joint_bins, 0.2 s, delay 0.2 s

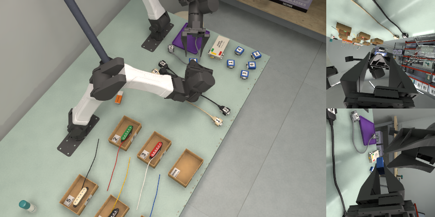R joints 41 32 93 -1 32 58, 324 146 941, -23 93 -30, -11 28 95, 15. L joints 5 -28 130 37 46 -38, 312 178 957, 40 -73 -55, 87 49 -1, 55. Camera 644 -543 1961, -27 39 -88, 85 53 -2

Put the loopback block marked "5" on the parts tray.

128 128 128 128 128 128 18 130 129 129 125 130 130 186
